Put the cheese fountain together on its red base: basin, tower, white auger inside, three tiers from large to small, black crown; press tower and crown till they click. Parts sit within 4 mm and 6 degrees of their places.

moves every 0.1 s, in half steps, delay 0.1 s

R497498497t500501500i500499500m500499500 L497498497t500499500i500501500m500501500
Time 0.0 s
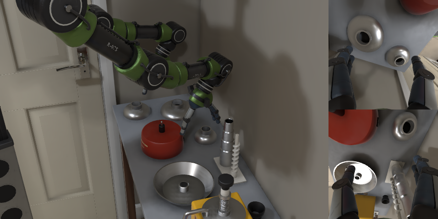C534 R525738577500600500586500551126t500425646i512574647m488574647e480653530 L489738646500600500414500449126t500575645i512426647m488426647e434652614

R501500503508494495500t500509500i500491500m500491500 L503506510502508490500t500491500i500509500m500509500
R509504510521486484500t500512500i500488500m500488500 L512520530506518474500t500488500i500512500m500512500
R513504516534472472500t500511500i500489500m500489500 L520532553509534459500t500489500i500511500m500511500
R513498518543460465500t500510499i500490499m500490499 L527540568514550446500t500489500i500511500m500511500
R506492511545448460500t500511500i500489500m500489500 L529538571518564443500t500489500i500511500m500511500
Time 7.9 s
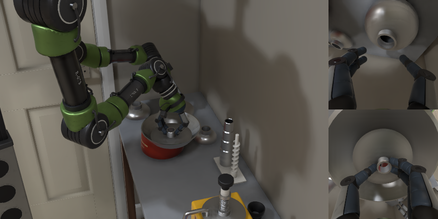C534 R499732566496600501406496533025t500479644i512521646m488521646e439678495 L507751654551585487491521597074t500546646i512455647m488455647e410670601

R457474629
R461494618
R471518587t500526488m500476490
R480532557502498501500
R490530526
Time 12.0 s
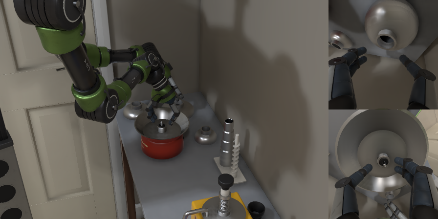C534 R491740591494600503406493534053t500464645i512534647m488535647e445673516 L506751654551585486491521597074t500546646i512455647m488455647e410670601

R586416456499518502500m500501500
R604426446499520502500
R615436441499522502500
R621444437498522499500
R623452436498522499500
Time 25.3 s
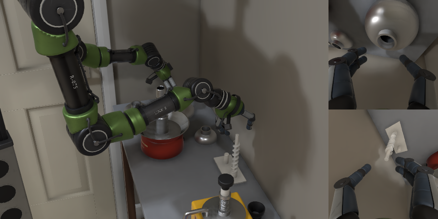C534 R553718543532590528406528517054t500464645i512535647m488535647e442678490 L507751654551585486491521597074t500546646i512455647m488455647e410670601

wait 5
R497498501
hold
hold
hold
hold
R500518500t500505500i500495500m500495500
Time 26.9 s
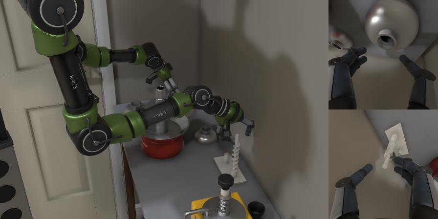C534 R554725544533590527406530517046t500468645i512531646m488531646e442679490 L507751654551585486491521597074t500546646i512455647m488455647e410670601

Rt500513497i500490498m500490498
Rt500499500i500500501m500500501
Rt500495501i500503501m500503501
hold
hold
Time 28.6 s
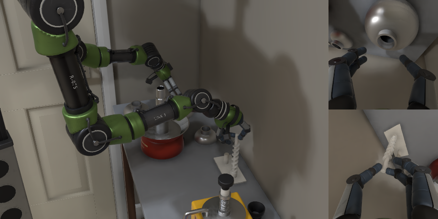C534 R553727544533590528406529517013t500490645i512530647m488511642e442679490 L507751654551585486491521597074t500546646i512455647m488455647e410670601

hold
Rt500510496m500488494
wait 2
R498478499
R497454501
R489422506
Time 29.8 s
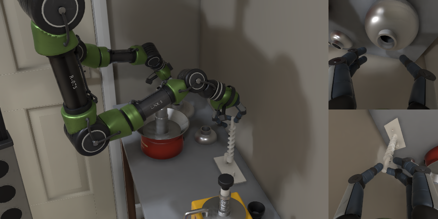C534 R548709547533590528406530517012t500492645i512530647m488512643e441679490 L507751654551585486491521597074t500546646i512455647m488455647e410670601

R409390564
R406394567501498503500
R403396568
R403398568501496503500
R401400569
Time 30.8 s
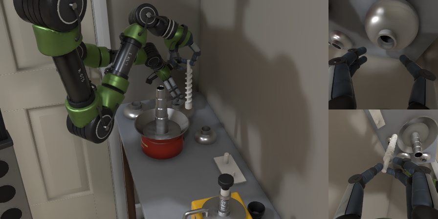C534 R513669573533590528406530514012t500492645i512530647m488512643e443677501 L507751654551585486491521597074t500546646i512455647m488455647e410670601

R396428571501498503500
R401448567501498503500
R422480552
R446506535
R469516518500498500500
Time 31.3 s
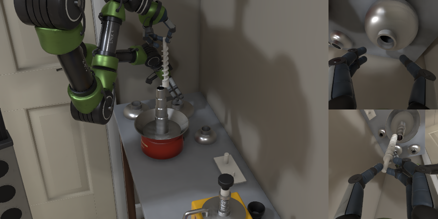C534 R494657587532590529405529513012t500492645i512530647m488512643e442674516 L506751654551585486491521597074t500546646i512455647m488455647e410670601

hold
hold
hold
hold
hold
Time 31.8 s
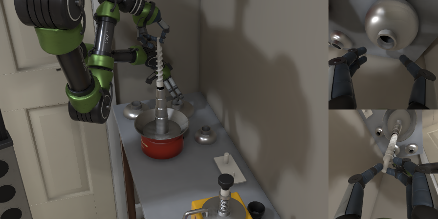C534 R490659590532590529405529512012t500492645i512530647m488512643e440674516 L506751654551585486491521597074t500546646i512455647m488455647e410670601

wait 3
R500498496
hold
hold
R500502496
R501506496
R503510497
R501512496
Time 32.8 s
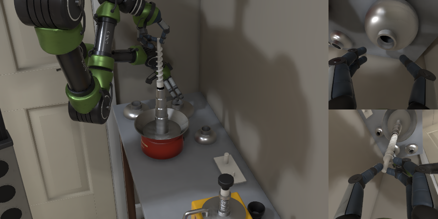C534 R490660590532590529405529512012t500492645i512530647m488512643e440674515 L506751654551585486491521597074t500546646i512455647m488455647e410670601

R501514498
R499514497
R499514497
R499514497
R499512497
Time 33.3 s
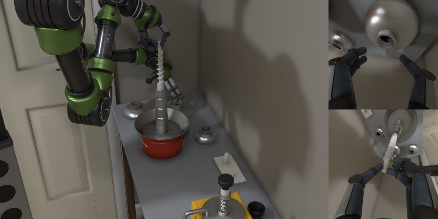C534 R491663590532590529405529512012t500492645i512530647m488512643e440675513 L506751654551585486491521597074t500546646i512455647m488455647e410670601

hold
hold
hold
hold
R497520497
R497542497
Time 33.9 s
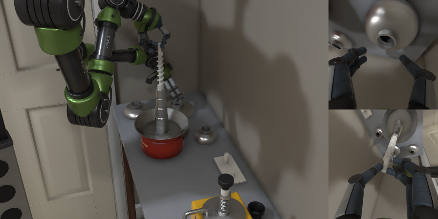C534 R491664590532590529405529512012t500492645i512530647m488512643e440675512 L506751654551585486491521597074t500546646i512455647m488455647e410670601

R497568497
R500584496
R500592496
R500598496
R497598497
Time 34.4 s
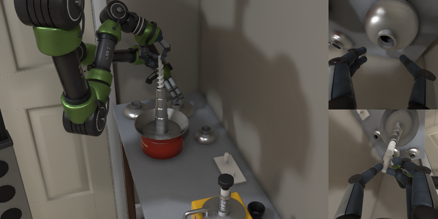C534 R491678590532590529405529513012t500492645i512530647m488512643e438677505 L506751654551585486491521597074t500546646i512455647m488455647e410670601

R497598497
R497590497
R499582497
R499564497
R499550497
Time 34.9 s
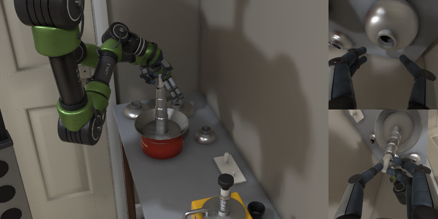C534 R491696590532590529405529513012t500492645i512530647m488512643e436678497 L506751654551585486491521597074t500546646i512455647m488455647e410670601

R499538497
R499532497
R499522497
hold
hold
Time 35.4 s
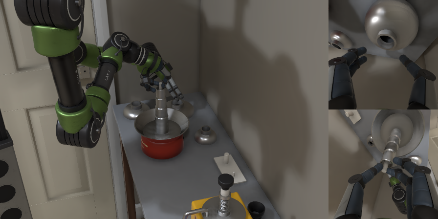C534 R491703590532590529405529513012t500492645i512530647m488512643e435679494 L506751654551585486491521597074t500546646i512455647m488455647e410670601

hold
hold
R499498497t500505498m500493497 L501520498
R499496497t500501500m500499500 L501542498
R498494499t500498500i500502500m500501500 L501558498
R498490499t500497500i500503500m500502500 L501558498
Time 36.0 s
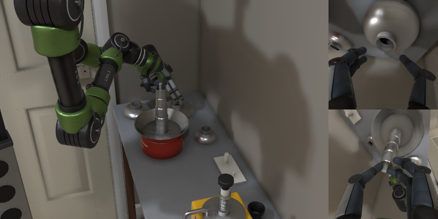C534 R491703589532590529405529513014t500491646i512530647m488514643e435679494 L507756654551585486491521597074t500546646i512455647m488455647e413669603

R498472499t500496500i500505500m500503500 L499542497499500497500
R499452497t500488500i500508500m500510501
R506426496497492503500t500476500i500515500m500520503
R517412494492486505500t500476500i500514500m500520503
R541424492488480508500i500508500m500513502
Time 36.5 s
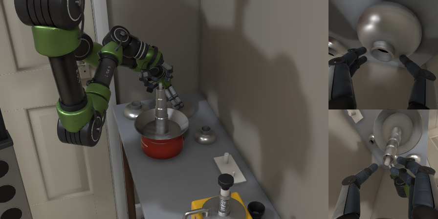C534 R491694589530591529405528509049t500470646i512543647m488530646e436678497 L507762654552584486492522597074t500546646i512455647m488455647e416667605

R565454486484476509500i500501500m500506501
R593496482483470511500i500496500
R611532478481466510500i500494500m500502500
R618560477480464512500i500492500m500501500
R619578475479464511500 L499498497
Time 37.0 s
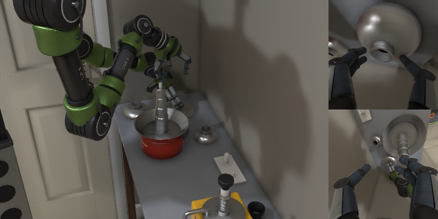C534 R506691587519595523403522490059t500462646i512542647m488536646e441677502 L507762654552584486491522597074t500546646i512455647m488455647e416667605

R612590476479464511500
R607600479479462511500
R597608481478462513500
R586616484478462513500
R570622486479464511500
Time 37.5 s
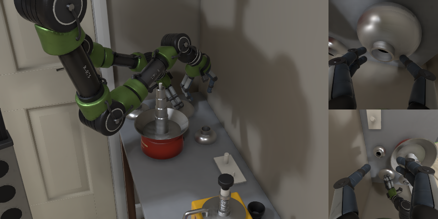C534 R526710583506599511407510464057t500462646i512537647m488536646e450675506 L507762654552584486491521597074t500546646i512455647m488455647e416667605

R554624488481466510500
R533608491484472509500
R517586494486478508500
R506554496492486503500
R501528498
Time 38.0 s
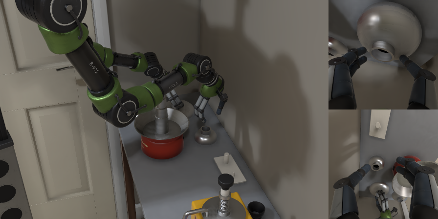C534 R535731582498600499416498446057t500462646i512537647m488536646e459672511 L507762654552584486491521597074t500546646i512455647m488455647e416667604

hold
Lt500500499
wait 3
Lt500500501
R498498499
hold
hold
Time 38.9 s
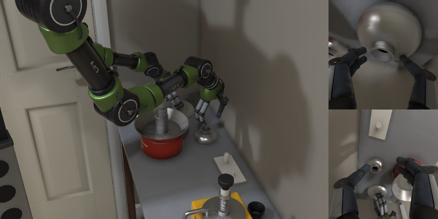C534 R535733582498600499417498444057t500462646i512537647m488536646e460671512 L507762654552584486491522597074t500546646i512455647m488455647e416667605

Lt500491500i500509500
Lt500474498i500516501
Lt500483499i500513502
Lt500476497i500512502
Lt500478497i500511502
Li500513502
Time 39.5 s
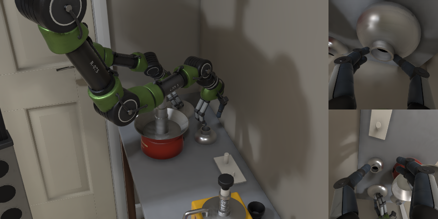C534 R535733582498600499417498444057t500462646i512537647m488536646e460671512 L507762654552584486491521597052t500528645i512462649m488455647e416667604

Lt500481497
Lt500488497
Lt500495497i500521499
Lt500502496
hold
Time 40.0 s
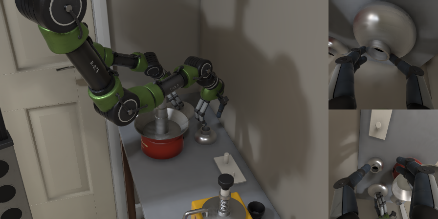C534 R535733582498600499417498444057t500462646i512537647m488536646e460671512 L507762654552584486491522597049t500521646i512456652m488455647e416667605

L498498499502500501500
Lt500503502
Lt500502503
L498496499t500501504
L498480499t500498503
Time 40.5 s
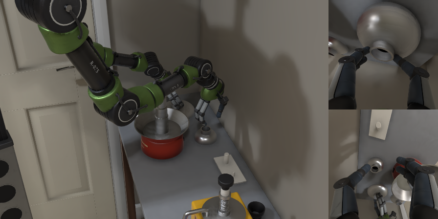C534 R535733582498600499417498444057t500462646i512537647m488536646e460671512 L507761654552584486491521597053t500530646i512464652m488455647e416667604

L498458499t500494502i500513499
L499420497t500490499
L499388497498502499500
L496364494
L495352490500504500500
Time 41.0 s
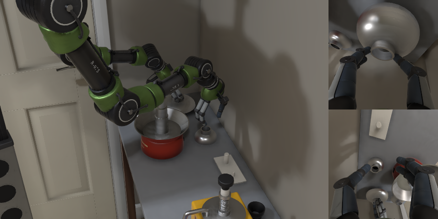C534 R536733582498600498417498444057t500462646i512537647m488536646e460671512 L507750654552585486491521597053t500530649i512465652m488455647e411670601

L495348485500504500500t500496495
L496348481500506500500t500499495
R500500500 L494350476t500500495
L492352471500504500500t500494494i500512499
L487356461500504500500t500488495i500512499
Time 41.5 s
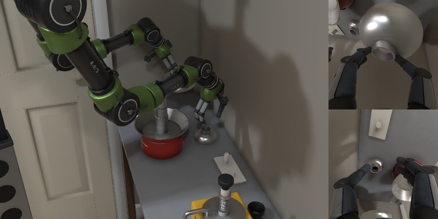C534 R535733582498600499417498444057t500462646i512537647m488536646e460671512 L506722651551585485494521598055t500534644i512468652m488455647e405673597

L485358449500504500500t500483497
L482364435500506500500
L479372421
L474390405t500489498i500517498
L469406390500504500500
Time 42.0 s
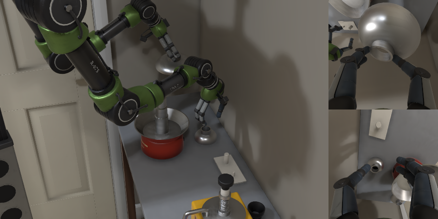C534 R535733582498600499417498444057t500462646i512537647m488536646e460671512 L503696640551585484497520598051t500527643i512463653m488455647e404674594

L466430376i500519498
L463448366500506500500
L462466359
L461478356497506501500
L462490359
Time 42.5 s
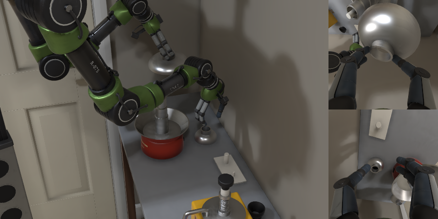C534 R535733582498600499417498444057t500462646i512537647m488536646e460671512 L496683614550585483499520598051t500527643i512463653m488455647e397677586

L463502366
L471516392500504500500
L478528423
L485524456
R498498499
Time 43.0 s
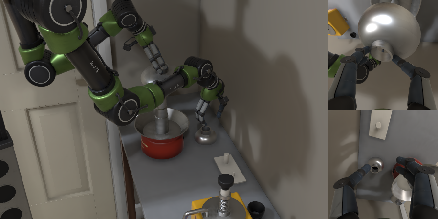C534 R535733582498600499417498444057t500462646i512537647m488536646e460671512 L491685595550585482501520598051t500527643i512463653m488455647e390678581

L497506492
hold
hold
hold
hold
L496502500492500503500
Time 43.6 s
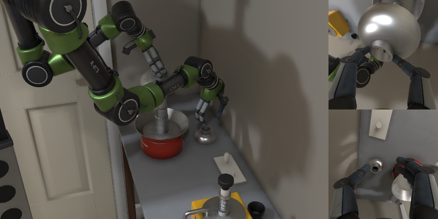C534 R535733582498600499417498444057t500462646i512537647m488536646e460671512 L491687593550585482501520598051t500527643i512463653m488455647e388678581

L497508503486500508500
L497526503486500508500
L497544501
L496566499
L496580499
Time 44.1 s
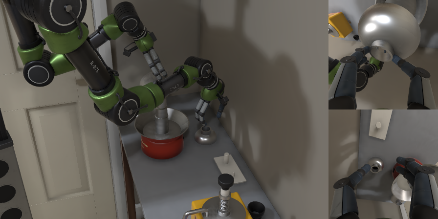C534 R536734582498600499417498444057t500462646i512537647m488536646e460671512 L491692594547585476501527596051t500527643i512463653m488455647e389678581

L496588499
L496594499
L498594499
L498594499
L498592499
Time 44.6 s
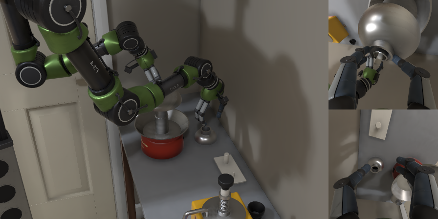C534 R535733582498600499417498444057t500462646i512537647m488536646e460671512 L491711594546585476501527596051t500527643i512463653m488455647e381679581

L498588499
L496578499
L496564499
L496552499
L498542499
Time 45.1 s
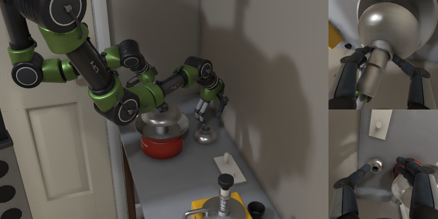C534 R535733582498600499417498444057t500462646i512537647m488536646e460671512 L491725594547585476501527596051t500527643i512463653m488455647e379679580

L498528499
L498516499
hold
hold
hold
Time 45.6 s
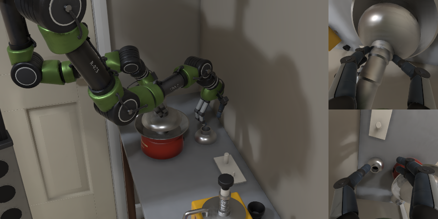C534 R535733582498600499417498444057t500462646i512537647m488536646e460671512 L491729594547585476501526596051t500527643i512463653m488455647e378679580

Lt500492498i500514499
L499498497t500497500i500505500
L499496497t500501500i500499500m500499500
L498490499t500502500i500498499m500497500
L488474504t500503500i500497499m500496500
L477454510t500504500i500496499m500495500
L461432519501502503500t500513501i500493495m500488500
L449422528503504503500t500516502i500489494m500486500
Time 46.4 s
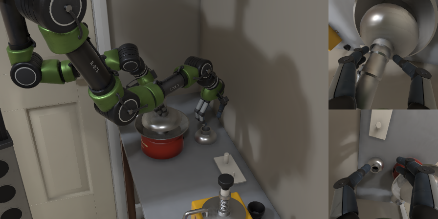C534 R536733582498600499417498444057t500462646i512537647m488536646e460671512 L490726594547585476501527596058t500530644i512459653m488452647e378679580

L437438547507508509500i500491495m500491500
L426466564509512514500t500508501i500496498m500499500
L414506579514516520500i500501499m500504500
L406536588517520524500t500502500m500506500
L409562593519522524500m500507500
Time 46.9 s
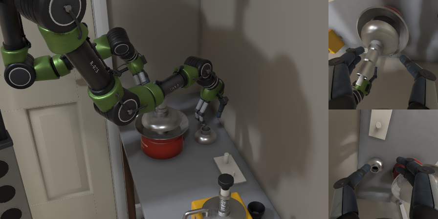C534 R535733582498600499417498444057t500462646i512537647m488536646e460671512 L478717603540589477504523597083t500546646i512451647m488442647e372679579

L415576598520522527500i500501500m500507500
L436584606520522527500i500501500m500507500
L456588614522522528500m500506500
L481588621520522525500
L499588626520522525500
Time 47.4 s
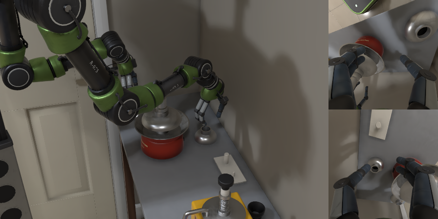C534 R535733582498600499417498444057t500462646i512537647m488536646e460671512 L462733625519597485517512598078t500547645i512453647m488452647e373679578

L508586625519522524500
L509584617519520524500
L504576596517518522500
L500562568513514516500
L498540540
